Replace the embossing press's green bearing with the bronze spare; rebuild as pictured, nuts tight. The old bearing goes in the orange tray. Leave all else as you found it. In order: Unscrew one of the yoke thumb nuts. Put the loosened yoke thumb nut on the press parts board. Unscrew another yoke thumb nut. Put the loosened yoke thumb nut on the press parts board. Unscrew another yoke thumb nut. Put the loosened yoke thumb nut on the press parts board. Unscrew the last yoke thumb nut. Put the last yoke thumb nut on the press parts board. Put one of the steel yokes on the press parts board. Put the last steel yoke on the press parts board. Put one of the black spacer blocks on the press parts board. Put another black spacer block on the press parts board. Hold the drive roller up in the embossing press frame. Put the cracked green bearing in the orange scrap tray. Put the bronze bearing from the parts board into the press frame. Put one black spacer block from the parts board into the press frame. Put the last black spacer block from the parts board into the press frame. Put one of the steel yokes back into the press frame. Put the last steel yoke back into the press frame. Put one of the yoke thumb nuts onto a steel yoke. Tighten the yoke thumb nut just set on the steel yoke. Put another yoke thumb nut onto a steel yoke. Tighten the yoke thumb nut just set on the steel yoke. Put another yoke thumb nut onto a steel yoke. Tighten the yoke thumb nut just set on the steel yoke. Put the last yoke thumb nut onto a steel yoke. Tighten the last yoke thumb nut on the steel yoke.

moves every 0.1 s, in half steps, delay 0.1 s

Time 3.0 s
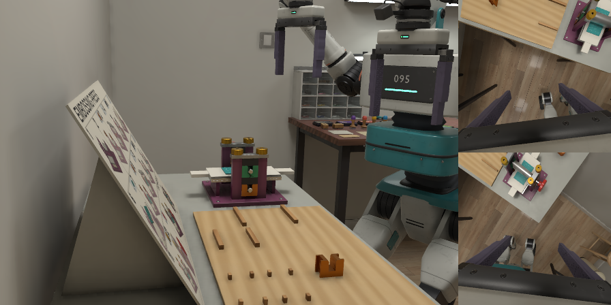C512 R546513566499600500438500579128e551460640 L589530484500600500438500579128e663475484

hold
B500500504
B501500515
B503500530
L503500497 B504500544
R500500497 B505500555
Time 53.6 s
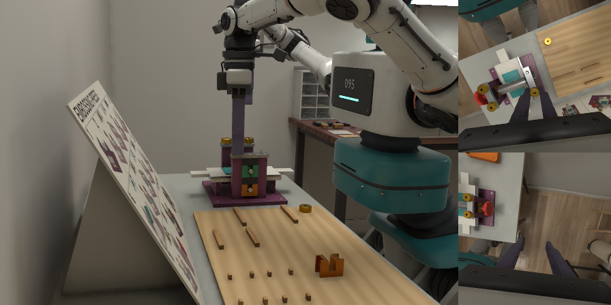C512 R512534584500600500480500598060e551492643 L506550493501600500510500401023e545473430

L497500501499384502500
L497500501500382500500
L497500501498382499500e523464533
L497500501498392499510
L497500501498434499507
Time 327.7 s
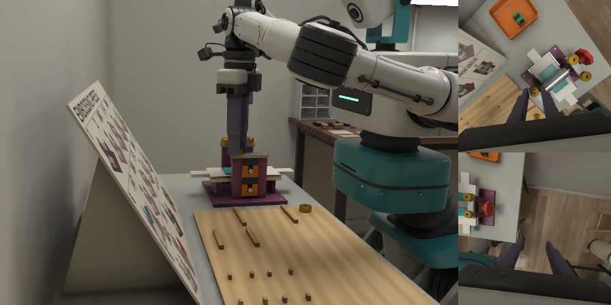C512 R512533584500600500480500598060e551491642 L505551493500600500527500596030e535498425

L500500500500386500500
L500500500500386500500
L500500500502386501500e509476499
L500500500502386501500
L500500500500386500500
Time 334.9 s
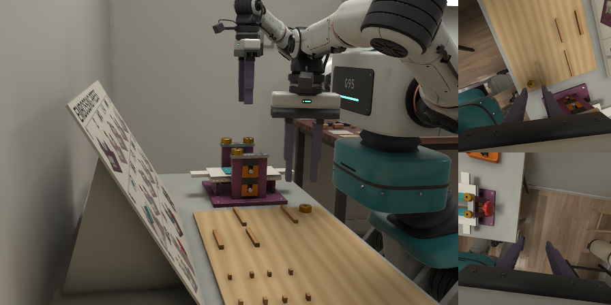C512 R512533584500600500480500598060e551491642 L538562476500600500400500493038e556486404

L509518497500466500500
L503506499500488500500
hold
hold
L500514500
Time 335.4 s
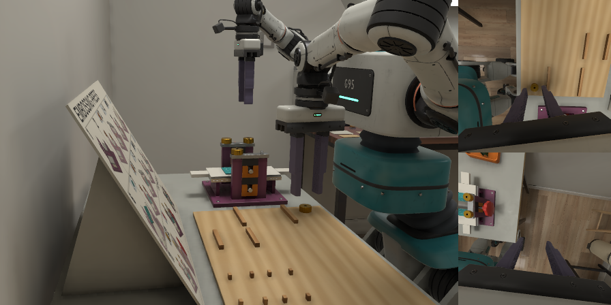C512 R512533584500600500480500598060e551492642 L540567475500600500407500463038e557486403

L500528500
L500532500
L500528500
L501524503
L500518500
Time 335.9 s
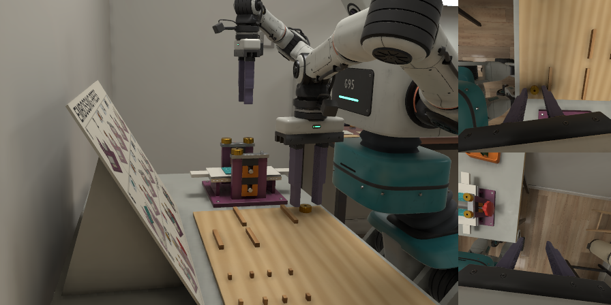C512 R512533584500600500480500598060e551492642 L541573475500600500407500463038e555489404

L500510500
hold
L500500500
L500500500500500500462
hold
hold
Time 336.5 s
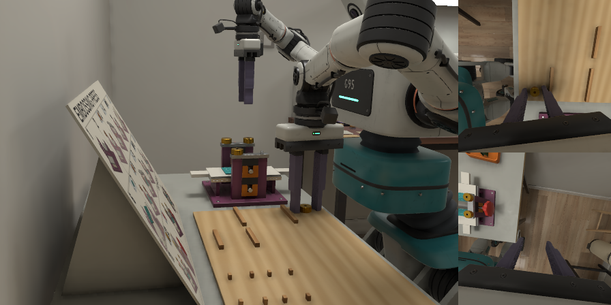C512 R512533584500600500480500598060e551492642 L541576475500600500407500463038e554490404

hold
hold
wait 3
L500478500
L498454499500498500500
L497444501500484500500
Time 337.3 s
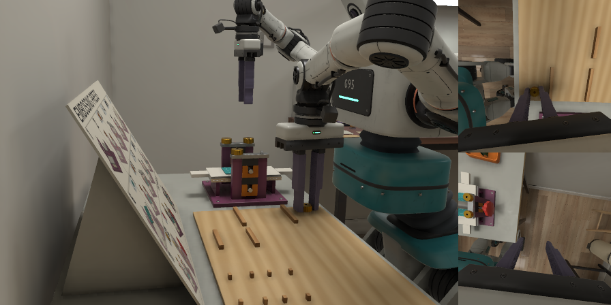C512 R512533584500600500480500598060e551492642 L541574475500600500407500463024e554489404

L494442506500464500500e517464506
L488442511500436500500e514456515
L485446514500412500500e512454521
L482448515500402500500e515452524
L482448515500402500500e516452527
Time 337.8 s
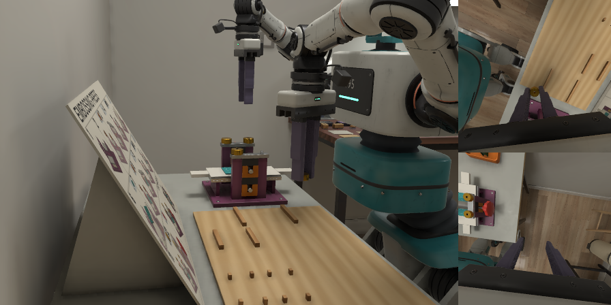C512 R512533584500600500480500598060e551491642 L538558477500600500434500425024e559479406

L482450517500402500500e516454529
L479456518500402500500e514456532
L475466525500402500500e508458539
L469476530500400500500e503458547
L463488534500400500500e499462554
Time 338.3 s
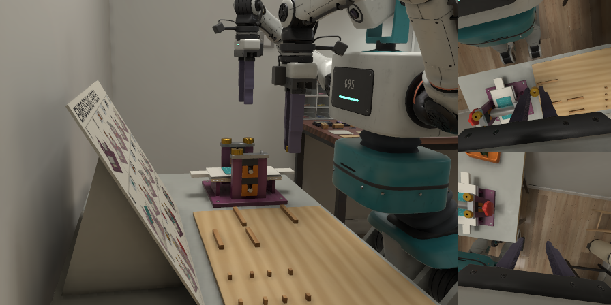C512 R512533584500600500480500598060e551491642 L533546483500600500523500403024e563466415

L458496537499402502500e493466559
L457500538499402502500e492470563
L460502537501404503500e493474563
L467512529502426501500e493484551
L479520518500452500500e492492535
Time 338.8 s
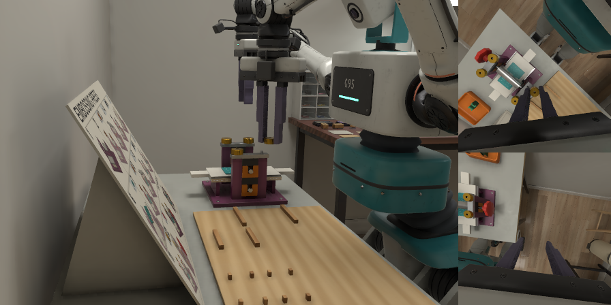C512 R512533584500600500480500598060e551491642 L522544493500600500592500462024e561457432

L490514509500476500500
L497504503501492503500
hold
L501500498500500500500
hold
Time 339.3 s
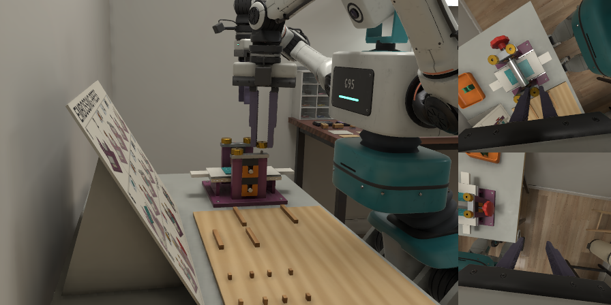C512 R512533584500600500480500598060e551491642 L519547495499600500599501484024e560456437

L500504500
L500510500
L500512500
L500512500
hold
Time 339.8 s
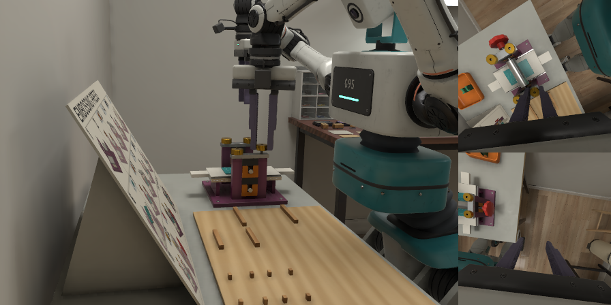C512 R512533584500600500480500598060e551491642 L519549495500600500599500484024e559457437

hold
L500502500500550500500
L500502500500600500500
L500502500500616500500
L500502500500618500500
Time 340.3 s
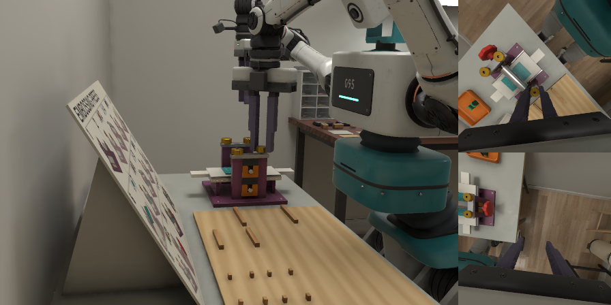C512 R512533584500600500480500598060e551491642 L519550495500600500586500449024e556460434

L500502500500618500500
L500502500500618500500e475536481
L500502500500618500500
L499502502500618500500
L499502502500618500500e479534489
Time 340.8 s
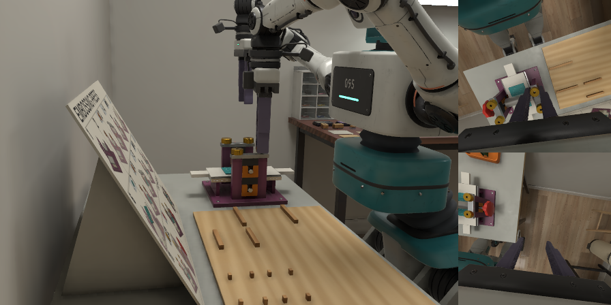C512 R512533584500600500480500598060e551491642 L519550495500600500491500400024e549471427

L499502502500616500500
L499502502500616500500
L499502502500618500500
L499502502500618500500e485530495
L499502502500618500500
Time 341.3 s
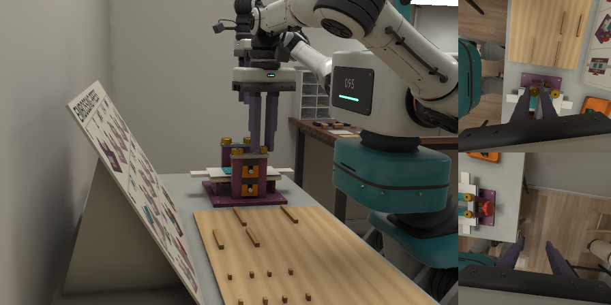C512 R512533584500600500480500598060e551491642 L519550495500600500406500465024e543481424

L499502502500618500500
L499502502500618500500
L499502502500618500500e487526500
L499502502500618500500
L499502502500618500500
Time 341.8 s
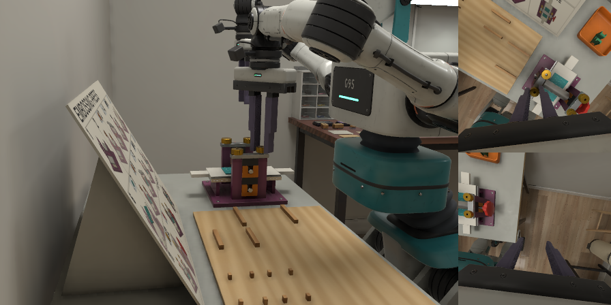C512 R512533584500600500480500598060e551491642 L519550495500600500428500569024e539489423

L501502503500618500500
L502502501500616500500e491522503
L500502500500616500500
L500502500500618500500
L500502500500610500510
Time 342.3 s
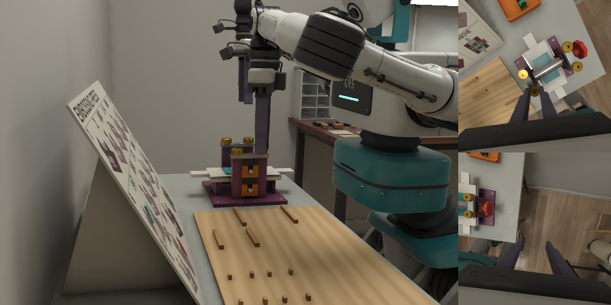C512 R512533584500600500480500598060e551491642 L519550495500600500531500595024e536496423

L500502500500568500507
hold
hold
L500500500500500500500
hold
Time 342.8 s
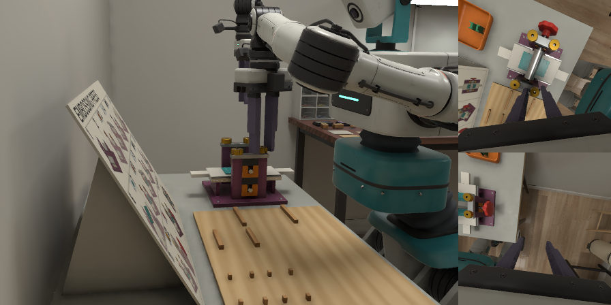C512 R512533584500600500480500598060e551491642 L519550495500600500575500566032e535500424

hold
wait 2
L500500500500450500500e507480498
L500500500500400500500
L500498500500384500500
L500500500500382500500
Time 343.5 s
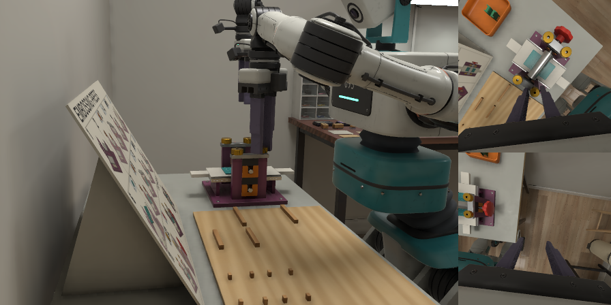C512 R512533584500600500480500598060e551491642 L519550495500600500546500589031e536497424

L500500500500382500500
L502500501500384500500e511472499
L500500500500384500500
L500500500500382500500
L500500500500382500500e515470501
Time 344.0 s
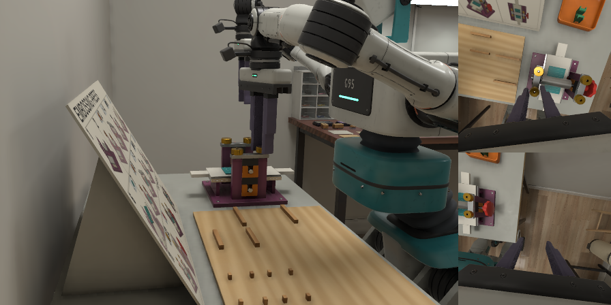C512 R512533584500600500480500598060e551491642 L519550495500600499440500580031e539490424

L500500500502382501500
L500498500502384501500
L500500500500384500500e515468505
L499500502500382500500
L500500500500382500500
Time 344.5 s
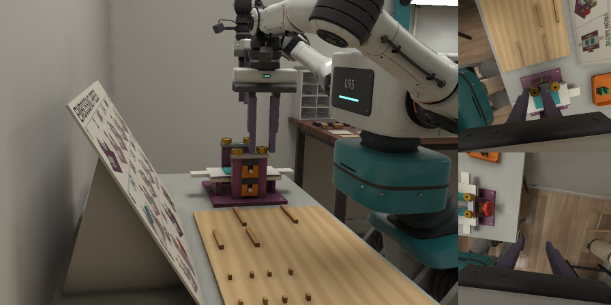C512 R512533584500600500480500598060e551492642 L519550495500600500402500479031e543482424

L501500498500384500500
L500500500500384500500e520462511
L500500500500384500500
L500498500500384500500
L500500500500382500500
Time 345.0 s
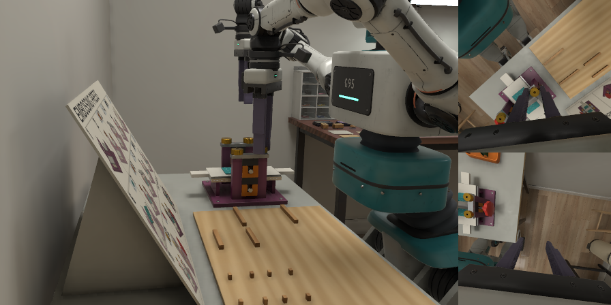C512 R512533584500600500480500598060e551491642 L519550495500600500476500403031e547472427

L500500500500382500500e526460524
L500500500500384500500
L500498500500384500500
L500498500498384499500
L500496500498392499469
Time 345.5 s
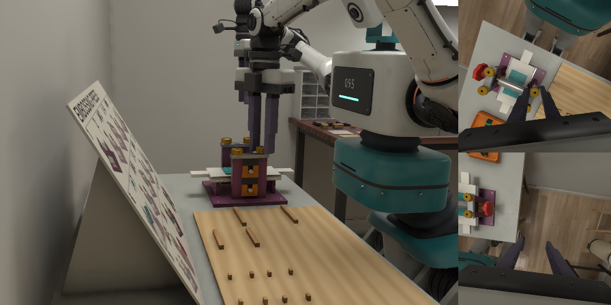C512 R512533584500600500480500598060e551491642 L519550495500600501578500437031e554462432

L500498500500432500500
L500500500
L500500500500498500500
L500500500500510500500
L500500500500550500500
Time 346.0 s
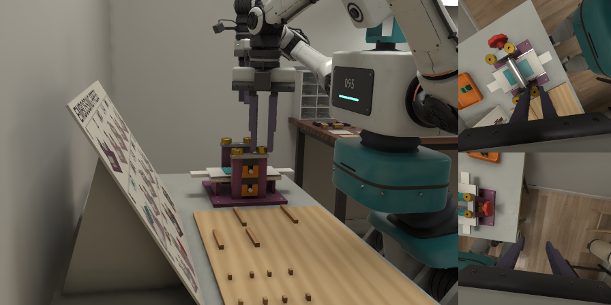C512 R512533584500600500480500598060e551491642 L519550495500600500599500485023e558458436

L500500500500594500500
L500500500500614500500e475532475
L500500500500618500500
L500500500500618500500
L500500500500616500500
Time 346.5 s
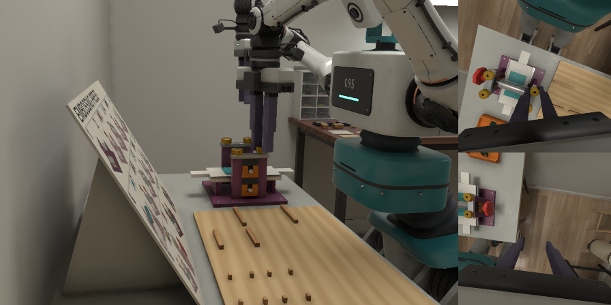C512 R512533584500600500480500598060e551491642 L519550495500600500555500417023e552465431

L500500500500616500500
L499500502501616498500e480534485
L499500502501616498500
L499500502500618500500
L499500502502618501500e485532489
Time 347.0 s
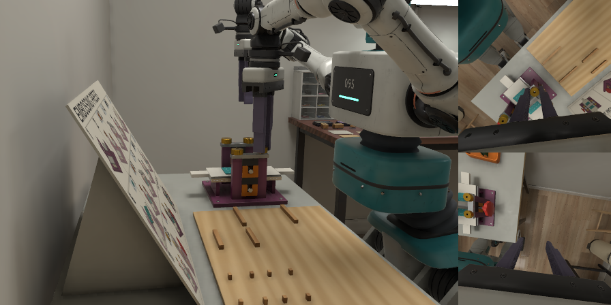C512 R512533584500600500480500598060e551491642 L519550495500600499449500414023e546475426

L499500502503616499500
L499500502501616498500
L499500502501618498500
L499500502501618498500e487528496
L499500502503616499500
